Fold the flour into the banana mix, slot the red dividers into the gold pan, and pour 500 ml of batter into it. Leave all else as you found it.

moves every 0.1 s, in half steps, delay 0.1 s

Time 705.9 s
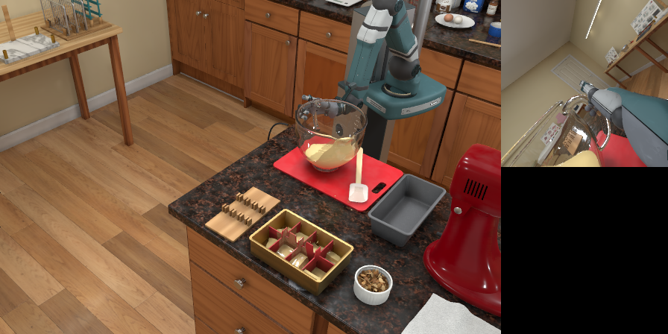C537 R557718612481489403402500519000t565595580i523580605m505585611e615643675

R506500501505500498500
R510500503510500499500
R512498507512500500500
R507498508511502497500
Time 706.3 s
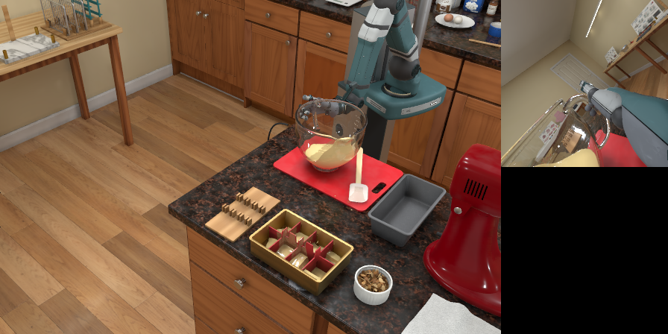C537 R558718612481492402402500519000t565595580i523580605m505585611e617642676

R494498510508504498500
R481500514505506498500
R473502515504506500500
R472500514504506500500
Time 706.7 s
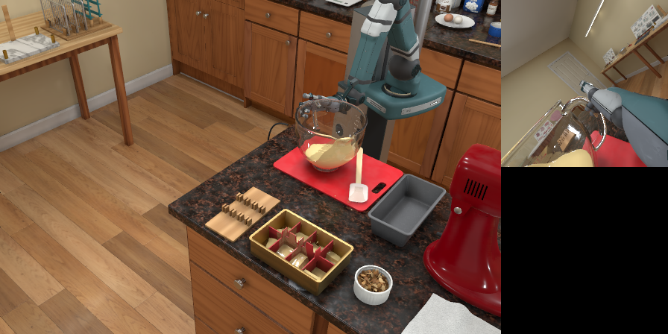C537 R557719614479498402402500521000t565595580i523580605m505585611e619640679

R474500518503508499500
R473498524501508498500
R474498526501508498500
R474492526503508499500
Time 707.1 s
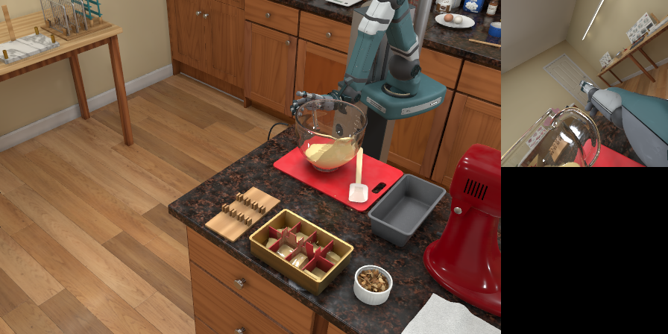C537 R551719618474500403403500526000t565595580i523580605m505585611e618640681

R478476522505506498500
R484456516510504499500
R490438510515504497500
R491428509522502494500
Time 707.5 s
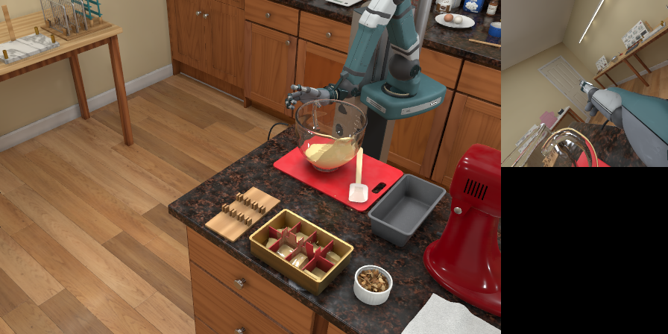C537 R547714622469504405405500531000t565595580i523580605m505585611e623636687

R492418507525502491500
R493412508527500492500
R496420507525500491500
R495434504523498492500
